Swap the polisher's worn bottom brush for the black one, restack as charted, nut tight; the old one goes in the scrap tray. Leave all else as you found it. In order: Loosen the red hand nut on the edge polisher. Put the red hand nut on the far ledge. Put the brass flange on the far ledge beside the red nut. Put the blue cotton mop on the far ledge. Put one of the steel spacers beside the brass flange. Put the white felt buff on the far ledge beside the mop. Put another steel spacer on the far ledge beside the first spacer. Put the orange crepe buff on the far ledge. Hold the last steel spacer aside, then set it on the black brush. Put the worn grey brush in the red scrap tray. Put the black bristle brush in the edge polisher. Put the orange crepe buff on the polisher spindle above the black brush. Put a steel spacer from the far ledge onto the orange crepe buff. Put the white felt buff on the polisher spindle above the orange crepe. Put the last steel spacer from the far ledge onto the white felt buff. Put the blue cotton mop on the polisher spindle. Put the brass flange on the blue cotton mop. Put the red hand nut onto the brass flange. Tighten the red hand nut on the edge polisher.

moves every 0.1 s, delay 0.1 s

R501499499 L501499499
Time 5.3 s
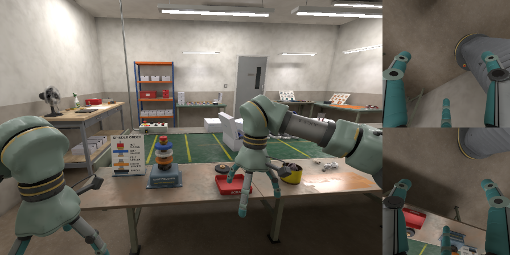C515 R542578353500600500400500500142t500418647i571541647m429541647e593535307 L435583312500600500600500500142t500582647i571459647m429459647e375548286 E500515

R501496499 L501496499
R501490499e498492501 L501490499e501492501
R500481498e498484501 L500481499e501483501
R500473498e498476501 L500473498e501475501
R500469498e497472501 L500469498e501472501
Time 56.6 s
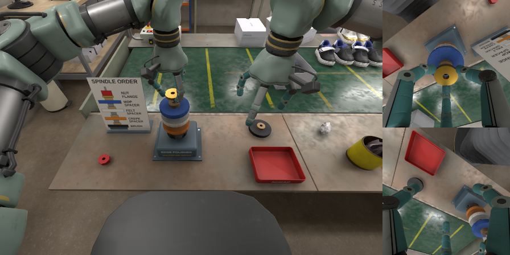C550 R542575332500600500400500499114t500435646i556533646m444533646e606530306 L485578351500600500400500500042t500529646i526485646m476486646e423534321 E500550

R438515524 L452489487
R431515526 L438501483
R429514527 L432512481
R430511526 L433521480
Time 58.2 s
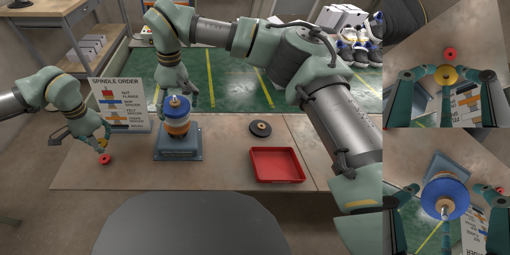C550 R485592351500600500400500499114t500435646i556533646m444533646e551539324 L418622331501600500400501500042t500529646i526485646m476486646e368559281 E500550

L495539497
L499531499
L501520499i480513491m519508491
L502513499
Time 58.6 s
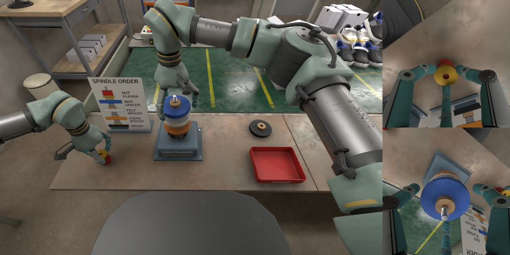C550 R486592351500600500400500499114t500435646i556533646m444533646e551539325 L414637330500600500400500500042t500529646i526485646m476486646e367566279 E500550

hold
L501502499
hold
Lm517509492
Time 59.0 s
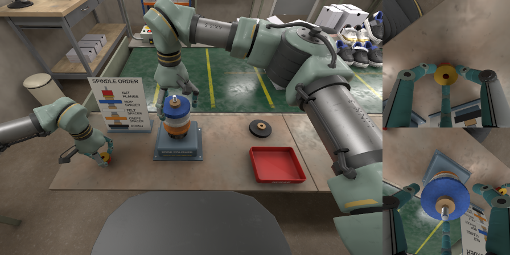C550 R486592351500600500400500499114t500435646i556533646m444533646e551539325 L414641330500600500400500500042t500529646i527486646m477485646e368568279 E500550

L501498499
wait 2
R502499499 L502498499
R503499499
hold
L502498499
hold
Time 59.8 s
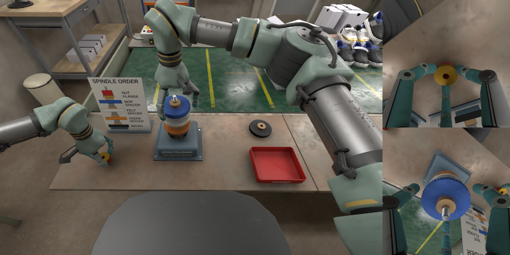C550 R486592352500600500400500499114t500435646i556533646m444533646e551539325 L414641330500600500400500500042t500529646i527486646m476486646e368568279 E500550

hold
hold
Rt500510500i492495500m508495500 Lt500492497i489506496m509505497
Rt500513500i489494500m511494500 Lt500501500i499500500m501500500
Ri489494500m511494500 Lt500502500i501499500m499499500
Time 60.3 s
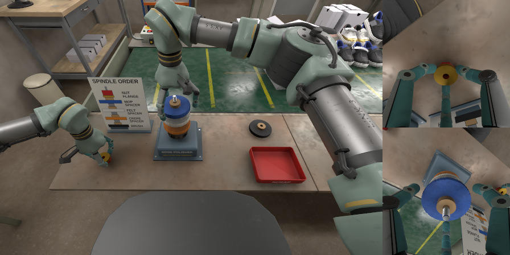C550 R486592352500600500400500499111t500437647i555532646m445532646e551539325 L414641330500600500400500500042t500529646i527486646m476486646e368568279 E500550

Rt500506500i489494500m511494500 Lt500503500i502499500m498499500
Rt500494500i499499500m501499500 Lt500503500i503499500m497498500
Rt500501501i491494500m509495500 Lt500506500i505497500m494497500
Rt500509500i482489498m517491498 Li504497500m494497500
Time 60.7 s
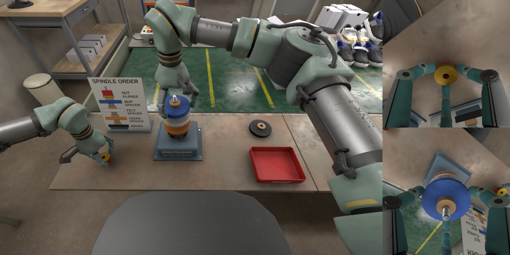C550 R486592352500600500400500499095t500443647i548528647m453527647e551539325 L414641330500600500400500500048t500533646i529484647m474484646e368568279 E500550

Rt500515499i476486496m523487496
Rt500514499
R502497499 L501497499
R503490499 L501491499
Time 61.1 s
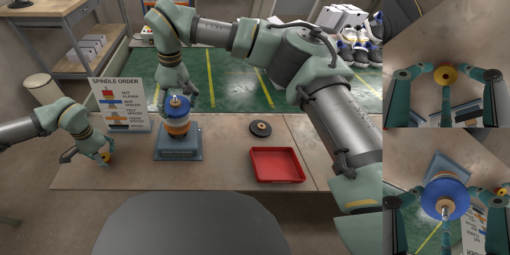C550 R486592352500600500400500499092t500444647i547527646m455525646e551539325 L414641330500600500400500500059t500537646i533481647m468481646e368568279 E500550

R502481499 L502481500
R502467499 L507464501m499500500
R503455498 L515450503
R505449498 L529443508
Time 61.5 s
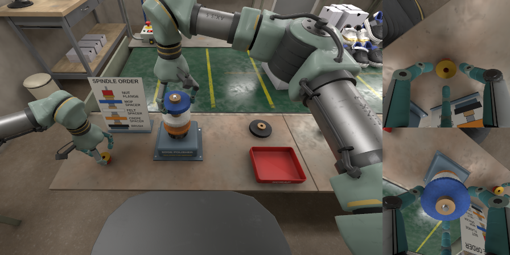C550 R486585351500600500400500499092t500444647i547527646m455525646e551535324 L416633331500600500400500500059t500537646i533481647m468481646e368566279 E500550

R510451497 L542443512
R525465493 L550446514
R541481489 L553447516
R557497484 L554448516
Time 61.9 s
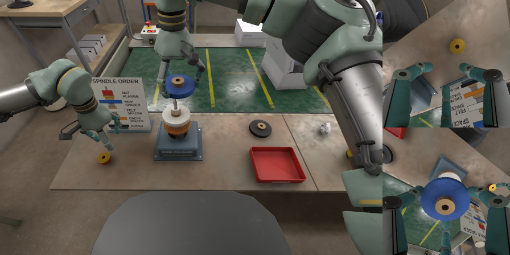C550 R491570350500600500400500499092t500443647i546526646m455525646e553524322 L429614335500600500400500500060t500537646i533481647m467481646e373558289 E500550

R565508481e564513496 L555448516
R563523480 L555450515
R555538481 L555453516
R542553482 L559463519
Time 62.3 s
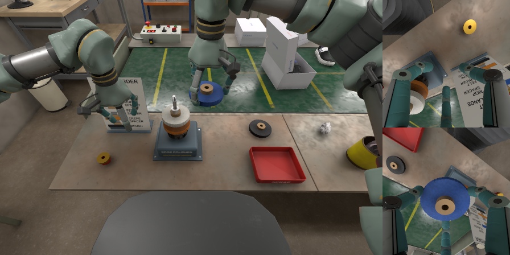C550 R512575344500600501400500499092t500443647i546526646m455525646e574527320 L448596341500600500400500500060t500537646i533481647m467481646e386549304 E500550

R532562484 L562475523
R527567485 L562489522
R525568486 L559498519
R525568486i478487497m522490497 L553502512
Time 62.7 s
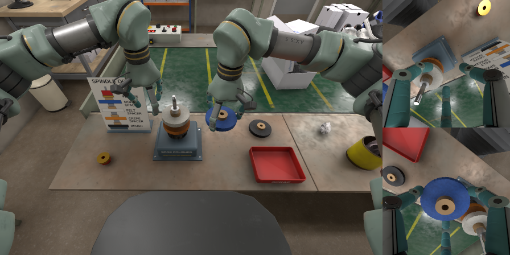C550 R523597339500600500400500499092t500443647i546526646m455525646e589542318 L469588349500600500400500500060t500537646i533481647m467481646e405542316 E500550

R523567486 L546504506
R521565486 L533508501
R518563488 L520514499
R513558492 L508516499
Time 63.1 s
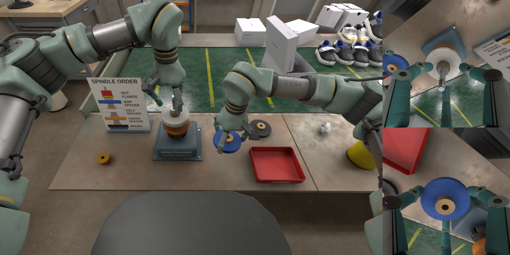C550 R531621335500600500400500499092t500443647i547526646m455525646e597558313 L484591351500600500400500500060t500537646i533481647m467481646e420543322 E500550

R507552495 L502515499
R502542498 L499509499
R500532498
R499521499
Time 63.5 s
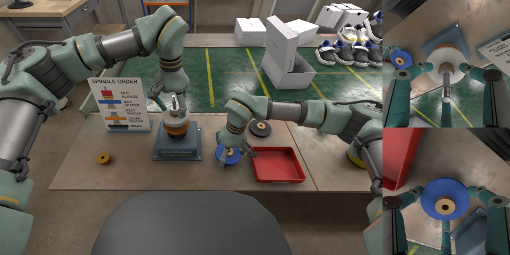C550 R534639333500600500400500499092t500443647i547526646m455525646e600571310 L486596351500600500400500500060t500537646i533481647m467481646e422547322 E500550

R500513499
R500506499
hold
hold
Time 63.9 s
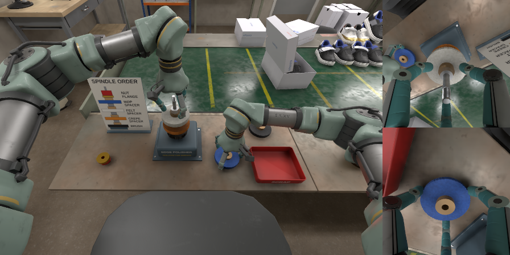C550 R534644333500600500400500499092t500443647i547526646m455525646e599575309 L486596351500600500400500500060t500537646i533481647m467481646e422547322 E500550

hold
hold
hold
R499498499
R498498499 L498499499
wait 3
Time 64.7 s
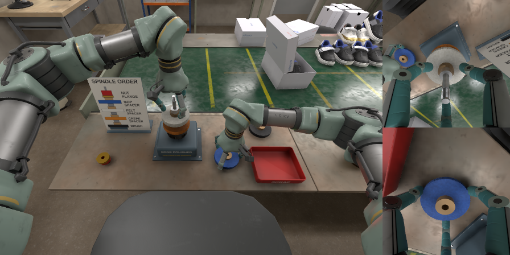C550 R534644333500600500400500499092t500443647i547526646m455525646e599575309 L485596352500600500400500500060t500537646i533481647m467481646e422547322 E500550

hold
Rt500507500i488494499m511494499 Lt500492500i492504500m507504500
Rt500501500i500500501m500500501 Lt500489500i489506500m510506500
Rt500499500i501501500m499501500 Lt500488500i489506500m510506500
Rt500497500i502501500m498501500 Lt500488500i489506500m510506500
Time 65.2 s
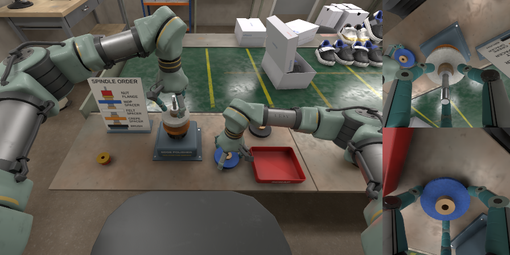C550 R534644333500600500400500499093t500443647i547526647m455525647e599575309 L485596352500600500400500500048t500531646i528484647m472484646e422547322 E500550

Rt500496500i503501500m497502500 Lt500488500i489506500m510506500
Rt500492500i507504500m491505500 Lt500488500i489506500m510506500
Rt500494500i507505500m491506500 Lt500495500i495503499m509505500
Rt500497500 Lt500497498i493504496m504502498
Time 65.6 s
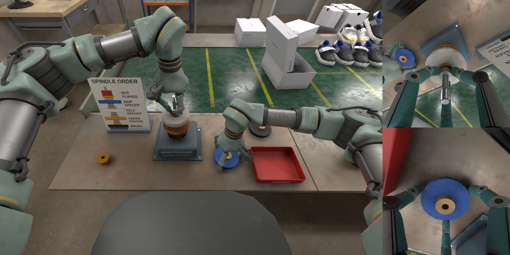C550 R534644333500600500400500499102t500438647i551529647m451528647e599575309 L485596351500600500400500500022t500518647i517490648m483491647e422547322 E500550

Lt500492494i487509491m509505493
Lt500489494i484510490m511506492
Lt500490495i485510491
Lm510504495
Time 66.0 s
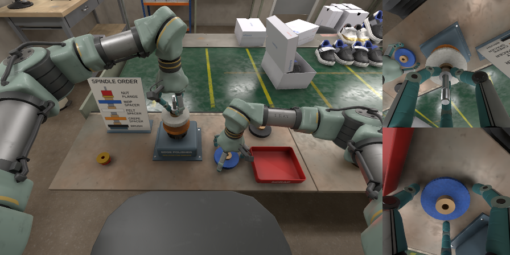C550 R534644333500600500400500499114t500435647i556532647m444532647e599575309 L485596351500600500400500500020t500517646i516490647m485492645e422547322 E500550

hold
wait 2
L499497499t500490495i485511491m511504495
L499491499t500488494i483512489m513505493
R499498499 L499481499t500486493i481514487m514506492
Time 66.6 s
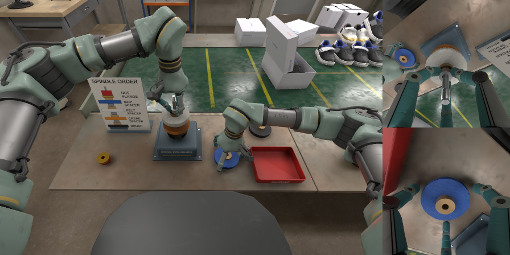C550 R534644333500600500400500499114t500435647i556532647m444532647e599575309 L485596351500600500400500500019t500517646i516490647m485492645e422547322 E500550

R499491499 L500468498t500488494i483512489m512505493
R499482499 L500456498t500491496i486510492m509503496
R499464500 L500449498t500489495i484511491m511504495
R496449501 L498448498t500487494i482512489m513506493
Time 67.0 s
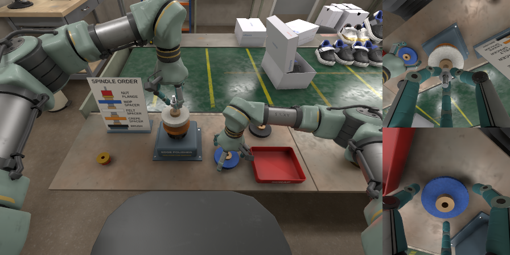C550 R534642333500600500400500499114t500435647i556532647m444532647e599574309 L485587351500600500400500500019t500517646i516491646m485492645e422541322 E500550

R488438505 L489457495t500486493i480514487m516507492
R479435509 L476468492
R471435514 L457485488t500488495i483512490m513505494
R466436517 L442498485t500491496i486511492m509503496
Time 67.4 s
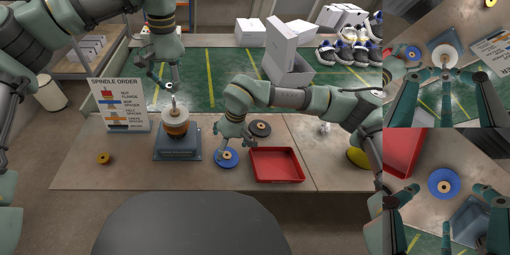C550 R530623335500600501400500499114t500435647i556532647m444532647e597562313 L482571350500600500400500500019t500517646i516491646m486492645e420529320 E500550

R462438518 L434512483
R459442519 L434522484
R452456521 L441536488
R445472523 L450547493
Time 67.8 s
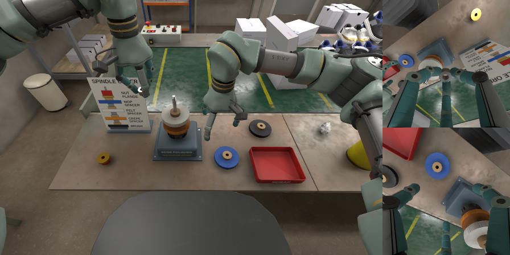C550 R518601342500600500400500499114t500435647i556532647m444532647e585548320 L461574346501600501400501500019t500517646i516491646m485492645e401532312 E500550

R443488522 L458556497
R446498518 L461560500
R451502511 L463562500
R458504504 L464561500
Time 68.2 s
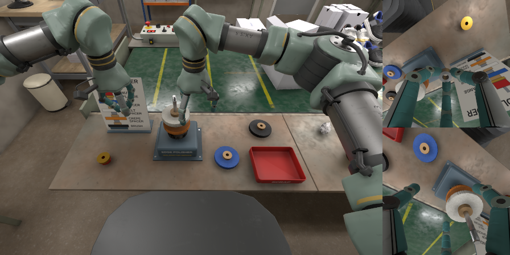C550 R499595350500600499400500499114t500435647i556532647m444532647e564542324 L445593344501600500400501500019t500517646i516491646m485492645e388544304 E500550

R470508500 L464561499
R482514498 L464560500t500489495i485512491m511503496
R493516499 L468559500t500490495i486511491m510502496
R498515499 L473557500i485512491
